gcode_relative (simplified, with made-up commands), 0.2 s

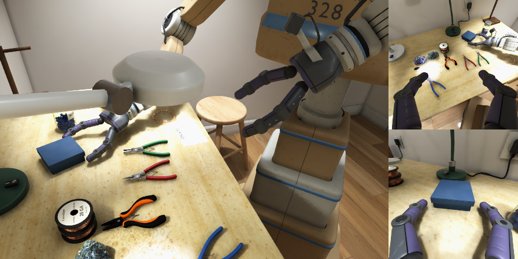R 435 -540 19, 92 -26 -28, -27 -96 0, 107, tips 0 -61 146, 0 62 147. L 417 -126 248, 34 -68 -65, -90 -43 -2, 102, tips 0 60 146, 0 -59 146. Camera 802 -35 470, -74 -35 -57, -46 89 4

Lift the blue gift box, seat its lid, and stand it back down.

T1 G91 G1 X-13.2 Y3.6 Z25.3 A0.0 B0.0 C0.0 S75.5
T1 M100 (thumb) 0.0 6.5 0.1
T1 M100 (index) 0.0 -10.1 0.0
T2 G91 G1 X-0.3 Y0.2 Z-0.5 A0.0 B0.0 C0.0 S102.8
